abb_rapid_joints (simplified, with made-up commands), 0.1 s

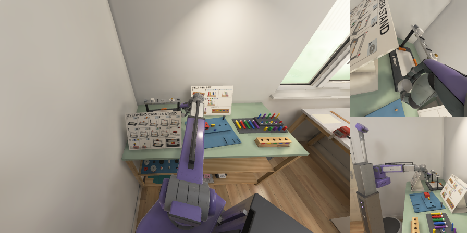R joints 60 91 116 34 -75 -68, 454 -497 987, 0 0 -100, 100 6 0, 28, tips 15 24 122, 25 67 123, 6 67 123, -8 29 65, -17 31 56. Torso joints 683. Base. Head -49 44. Camera 10 107 1667, 48 -54 -69, -75 -66 0
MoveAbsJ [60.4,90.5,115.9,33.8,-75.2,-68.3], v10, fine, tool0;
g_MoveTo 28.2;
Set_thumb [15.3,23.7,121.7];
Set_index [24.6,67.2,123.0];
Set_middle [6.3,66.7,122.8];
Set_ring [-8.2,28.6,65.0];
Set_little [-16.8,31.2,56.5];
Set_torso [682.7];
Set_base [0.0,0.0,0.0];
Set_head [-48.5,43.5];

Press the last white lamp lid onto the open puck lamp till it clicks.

MoveAbsJ [56.9,93.7,139.3,31.1,-73.2,-59.1], v1000, fine, tool0;
g_MoveTo 13.7;
Set_thumb [17.3,47.2,113.2];
Set_index [22.5,54.0,119.9];
Set_middle [5.8,54.4,118.3];
Set_ring [-8.3,28.6,63.9];
Set_little [-16.2,30.6,57.7];
Set_base [-0.2,-0.2,0.0];
